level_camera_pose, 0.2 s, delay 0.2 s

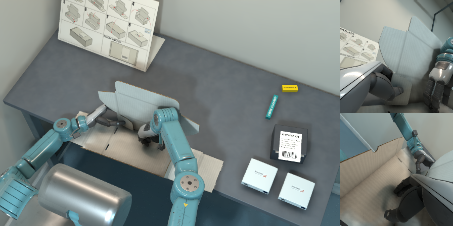R -78 1628 865, 27 96 -5, -88 27 39, 50, tips 15 14 125, 21 79 125, 4 79 125. L -198 1607 958, 93 30 -21, -33 45 -83, 1, tips 17 -40 123, 20 -59 125, 4 -54 122. Base. Camera 2454, -1 85 52, 100 1 0
R480907466527596495412527539050t500500500i500500500m500500500 L451902489593530479467545417001t500500500i500500500m500500500 B500500500

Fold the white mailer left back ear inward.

R482911465530595491416531545061i501522499 L452902491591530473462545419000t499478490i500521490m500503499
